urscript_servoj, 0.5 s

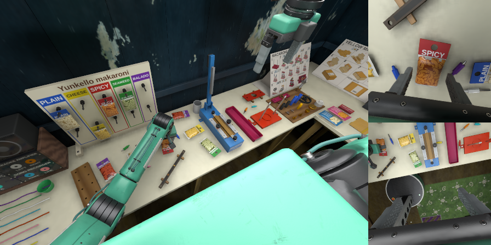R joints 13 112 8 120 119 -96 30, 395 -442 518, 0 0 -100, 1 -100 0, 110. L joints 34 -11 -50 71 12 -93 43, 573 -129 45, 17 -3 -98, 15 99 0, 67. Torso joints 702. Base. Camera 135 -24 748, 57 -28 -78, -43 -90 1
servoj([0.2298, 1.9498, 0.1312, 2.0903, 2.0782, -1.6818, 0.5238]) # right
rq_move(0) # right
servoj([0.5874, -0.1965, -0.8767, 1.2339, 0.2029, -1.6232, 0.7451]) # left
rq_move(101) # left
set_torso([0.702])
set_base([0.000, 0.000, 0.0000])

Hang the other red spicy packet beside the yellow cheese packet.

servoj([0.5835, -0.2073, -0.8778, 1.1517, 0.1963, -1.5484, 0.7347]) # left
rq_move(114) # left
set_base([0.000, 0.000, 0.0001])
